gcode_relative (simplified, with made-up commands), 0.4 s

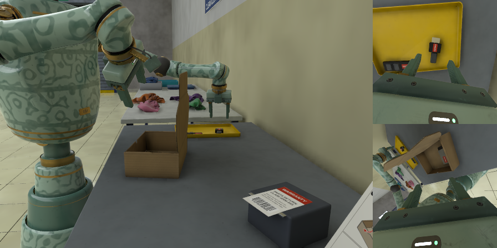R 478 -209 277, -16 68 -71, -9 -73 -68, 70. L 559 434 94, -2 21 -98, 100 9 0, 66. Base. Camera 825 -831 353, -31 92 -23, 95 32 0

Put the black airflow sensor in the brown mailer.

T2 G91 G1 X-0.7 Y6.6 Z-22.4 A0.0 B0.0 C1.5 S68.6
